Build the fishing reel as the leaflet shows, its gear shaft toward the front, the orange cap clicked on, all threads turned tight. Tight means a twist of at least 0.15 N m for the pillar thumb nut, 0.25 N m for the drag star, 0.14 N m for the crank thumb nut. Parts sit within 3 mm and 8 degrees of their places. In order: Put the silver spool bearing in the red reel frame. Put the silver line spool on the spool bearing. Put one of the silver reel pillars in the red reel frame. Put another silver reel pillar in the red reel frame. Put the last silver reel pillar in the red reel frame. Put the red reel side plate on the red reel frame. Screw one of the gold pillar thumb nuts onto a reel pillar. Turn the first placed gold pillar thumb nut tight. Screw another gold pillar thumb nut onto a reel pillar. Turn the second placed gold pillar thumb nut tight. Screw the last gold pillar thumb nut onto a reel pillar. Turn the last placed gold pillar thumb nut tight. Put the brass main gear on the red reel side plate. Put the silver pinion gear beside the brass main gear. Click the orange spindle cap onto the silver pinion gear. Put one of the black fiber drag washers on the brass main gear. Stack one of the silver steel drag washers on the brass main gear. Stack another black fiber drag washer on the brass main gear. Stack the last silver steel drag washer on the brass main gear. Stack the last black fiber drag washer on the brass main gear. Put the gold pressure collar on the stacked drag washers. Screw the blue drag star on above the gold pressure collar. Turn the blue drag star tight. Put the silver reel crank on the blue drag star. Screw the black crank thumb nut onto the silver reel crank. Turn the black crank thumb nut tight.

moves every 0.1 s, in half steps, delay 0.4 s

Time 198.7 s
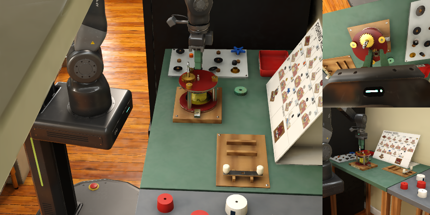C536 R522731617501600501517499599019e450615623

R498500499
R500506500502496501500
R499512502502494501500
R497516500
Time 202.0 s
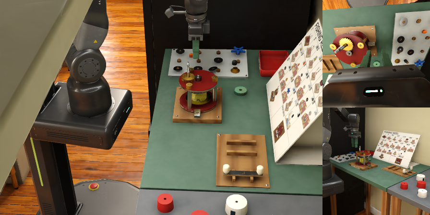C536 R521731644499600499506501600030e450615631

R498552597503494500500
R499558592503494500500
R497562591
R499562587501496498500
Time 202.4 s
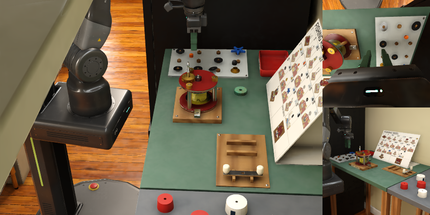C536 R520738666500600499503501600030e457619642

R497554570501496498500
R499544547500496500500
R500526524
hold
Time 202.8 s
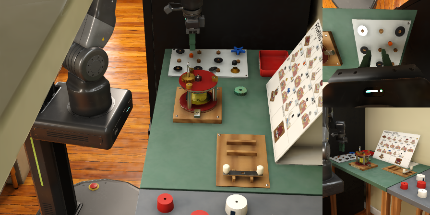C536 R520750686500600500499500600030e465625657

R498500499503500500500
hold
hold
R498514499
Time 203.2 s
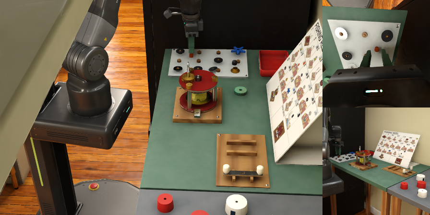C536 R520758695500600499497501600030e468629664

R498526499
R498528499
R498522499
R498512499
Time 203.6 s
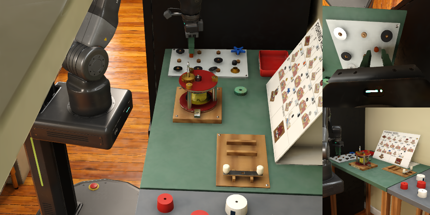C536 R520758695500600500497500600030e468630664

R498504499
hold
hold
R498498499500500500470
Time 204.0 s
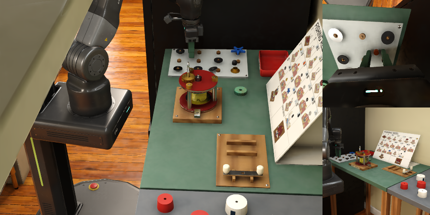C536 R519764695500600500497500600030e471632666

hold
hold
hold
hold
hold
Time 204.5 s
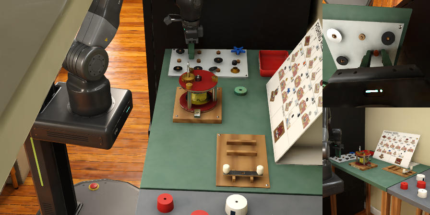C536 R519764695500600500497500600026e471632666

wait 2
R499480483
R501460466500502500500
R499442443500504500500
R499436425500504500500
R500434415500504500500
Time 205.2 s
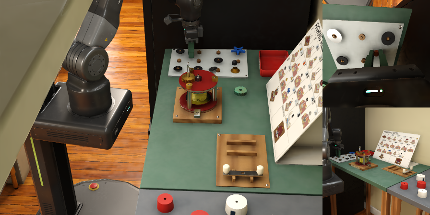C536 R519763694500600500497500600015e470631665

R500436412500504500500
R500438412497504500500
R500440409497504500500
R500446406500504500500
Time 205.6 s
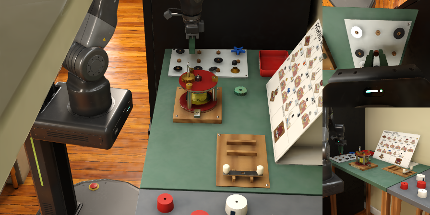C536 R520750680500600501500499600015e463623652

R499454401500506500500
R499462398
R500470397497504500500
R500480394497506500500
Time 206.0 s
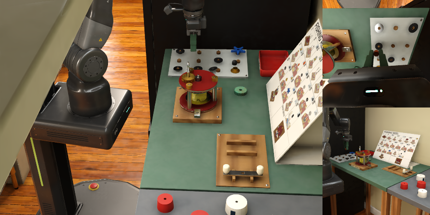C536 R520737661500600501503499600015e455617638

R502488392
R502496392499504502500
R502500395499504502500
R500508412498504499500
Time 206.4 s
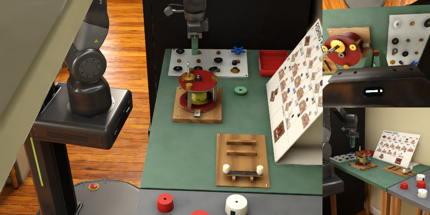C536 R521731639500600501506499600015e449615629

R500512436498504499500
R501510466
hold
hold
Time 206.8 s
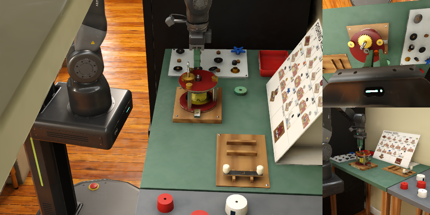C536 R521731618500600501509499600015e449614624

hold
hold
hold
hold
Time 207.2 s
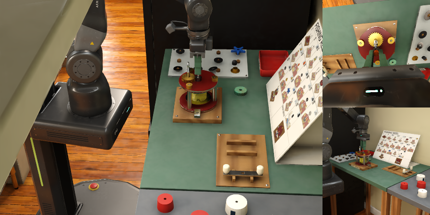C536 R521732614500600500510500599015e450615623

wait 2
R499506502
R499514502499500502500
R497518500
R498518499
R498516499
R500514500
R499512502
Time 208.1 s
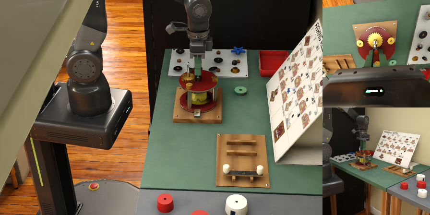C536 R521734614499600500510500599015e452615624

hold
R499514502502500501500
hold
hold
